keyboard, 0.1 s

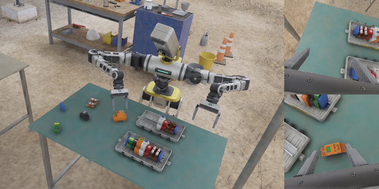R -23 975 1211, 17 82 -55, -96 1 -29, 69. L 460 881 1033, -29 77 -57, -89 0 45, 110. Base. Camera 1067, 7 58 81, 99 -12 0

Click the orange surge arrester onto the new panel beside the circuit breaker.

R> d1 f8 s3 x10
